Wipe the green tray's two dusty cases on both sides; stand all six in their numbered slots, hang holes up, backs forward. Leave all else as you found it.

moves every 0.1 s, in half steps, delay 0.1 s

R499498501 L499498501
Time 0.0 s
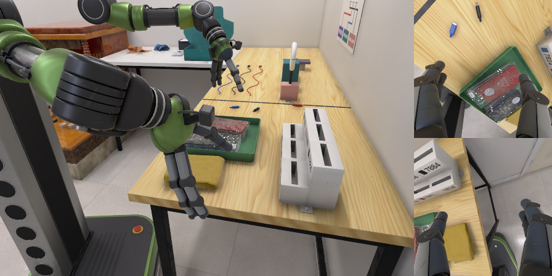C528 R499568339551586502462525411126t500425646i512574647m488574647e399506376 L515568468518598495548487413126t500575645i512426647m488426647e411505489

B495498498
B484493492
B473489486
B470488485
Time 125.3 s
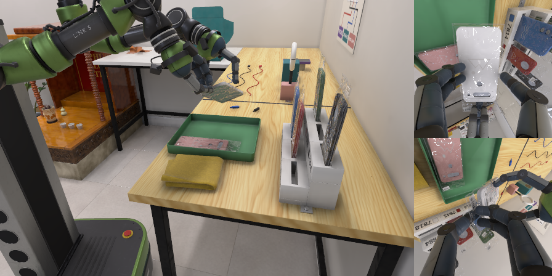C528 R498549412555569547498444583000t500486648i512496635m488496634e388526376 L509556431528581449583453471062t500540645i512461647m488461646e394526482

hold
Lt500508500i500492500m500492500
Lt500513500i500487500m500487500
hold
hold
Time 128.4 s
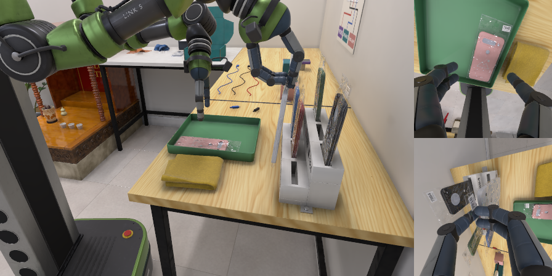C528 R536538371537593493412537528000t500486648i512495634m488495633e417519376 L493571421500600496491496400087t500553645i512448647m488448646e414521472

R535514487 L492520488506524500500
L495510494503514500500
R507502499
hold
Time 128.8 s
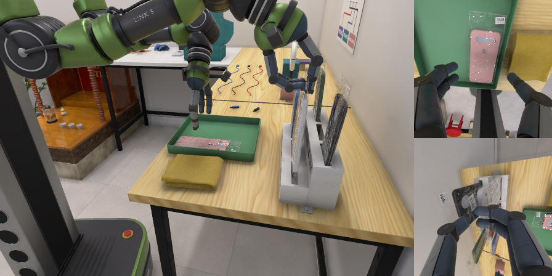C528 R543540368540591489412541523000t500486648i512495634m488495633e421518375 L492575418500600500476500403087t500553645i512448647m488448646e417519470

hold
hold
hold
hold
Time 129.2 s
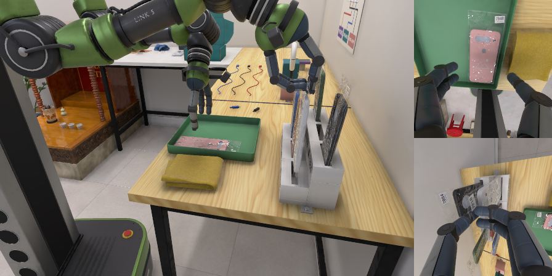C528 R543540368540591490412541523000t500486648i512495634m488495633e421518375 L492575418500600500475500403087t500553645i512448647m488448646e417519470

L500498503
R497498503
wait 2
R499498501
hold
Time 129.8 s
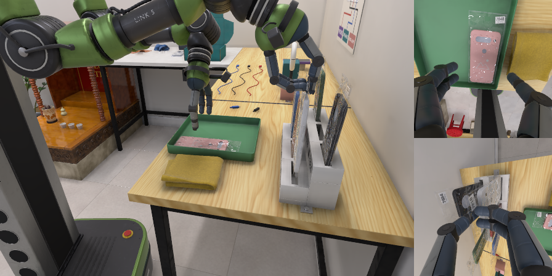C528 R543540368540591490412541523000t500486648i512495634m488495633e421518375 L492575419500600500475500403087t500553645i512448647m488448646e417519470

L499504501
R497504500504500499500 L500522508504500499500
R496512498510500496500 L502544517510500496500
R494518497512500495500 L505566526516500496500
R496522496510500496500 L506576527517502495500
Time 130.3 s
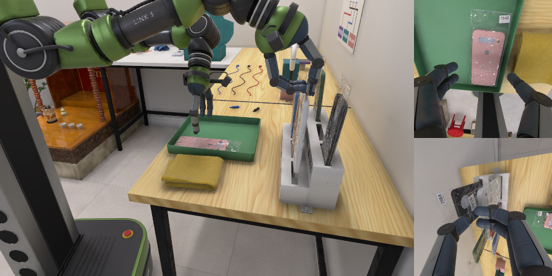C528 R543541368541591492412541525000t500486648i512495634m488495633e420518375 L493579420501600503475503403087t500553645i512448647m488448646e417519470

R497522497 L505570523514502495500
R497524500503500497500 L501554516510502496500
R497522500 L500534508506500497500
R496520501 L498518507
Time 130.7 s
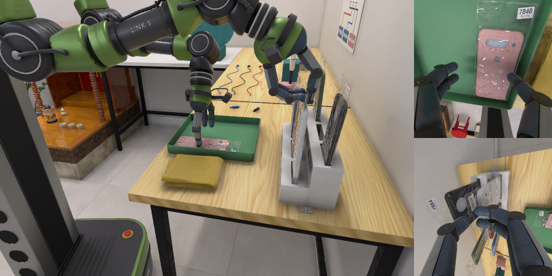C528 R543545368542590496413542526000t500486648i512495634m488495633e419519374 L494590424503599511474511404087t500553645i512448647m488448646e418519469

L500506508
L499506514
L501504518
L502504523
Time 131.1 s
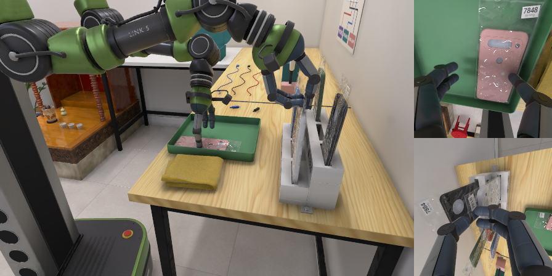C528 R542548368543590496413542526000t500486648i512495634m488495633e418519374 L494591425503599511474511404090t500555645i512448647m488448646e419518469

L502504523t500497501
R499498501 L500504521
L499500514t500496501
L498496510
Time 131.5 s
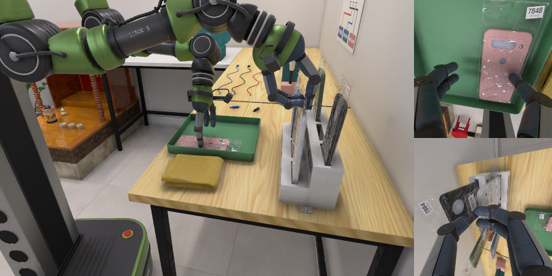C528 R543548368543590496413542526000t500486648i512495634m488495633e418519374 L495591428503599511475511404090t500555645i512448647m488448646e419519470

L498490504t500496501
L496484498500500500500t500496500
L494486487493500501500t500499500
L491492478487500504500t500501499
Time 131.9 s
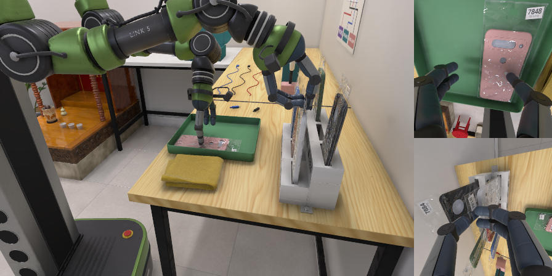C528 R543548368543590496413542526000t500486648i512495634m488495633e418519374 L495590428503599511475511404085t500551646i512448647m488448646e418519471

L490500471484500504500t500502500
L491506470484500504500t500502500
L491514476487500504500
L495520486
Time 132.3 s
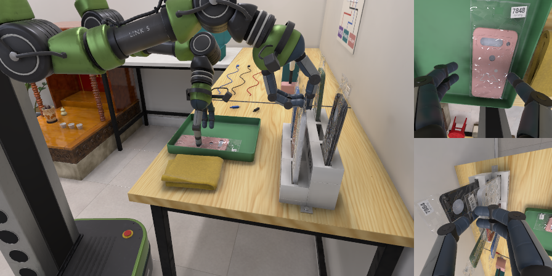C528 R543548368543590496413542526000t500486648i512495634m488495633e418519374 L494590423501600503474503403087t500553646i512448647m488448646e418519471

L496524493
L496524498
L497516500
hold
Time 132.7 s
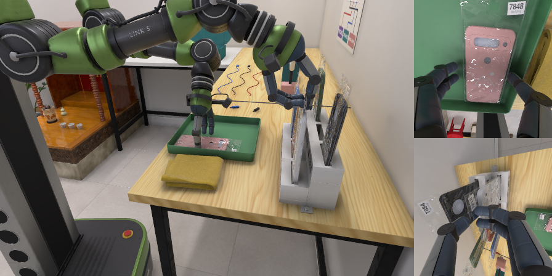C528 R543548368543590496413542526000t500486648i512495634m488495633e418519374 L493594422500600501474501403088t500553646i512448647m488448646e419518470

L499502501
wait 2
R499502501 L497500500t500501500i500504500m500505500
R499508501 L497500497i500512500m500512500
R499514501 L496500496t500497500i500502500m500502500
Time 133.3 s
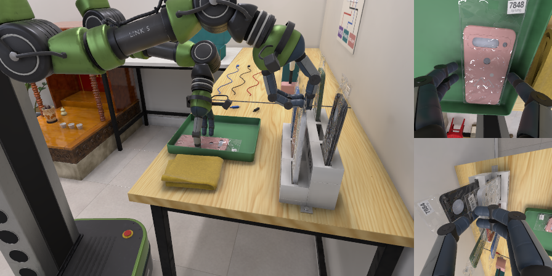C528 R543548368543590496413542526000t500486648i512495634m488495633e418519374 L493595422500600500474500403087t500553646i512449647m488449646e420518470

R497518500 L496500493t500494500i500501500m500501500
R497520500
R497520500 Lt500493500i500504500m500504500
R497518500 Lt500494500i500506500m500506500
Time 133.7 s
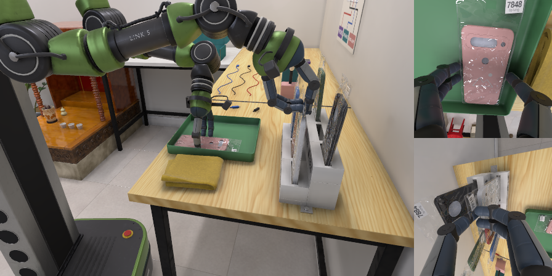C528 R543551368543590496413542526000t500486648i512495634m488495633e417519374 L493595421500600500474500403080t500550646i512452647m488453646e420518470

R497514500 L497498500m500507500
R499510501 Lt500495500i500506500
hold
L499498501t500494500
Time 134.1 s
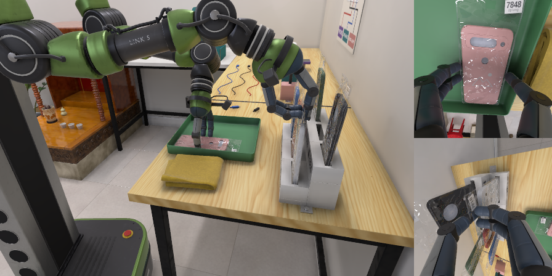C528 R543554368543590496413542526000t500486648i512495634m488495633e417519374 L493595421500600500474500403077t500549645i512454647m488454646e420518470

L499496501
hold
Lt500493500i500506500m500507500
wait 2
Rt500510497i500499500m500499501 L497492500
Rt500499500i500499500m500499500 L497486500
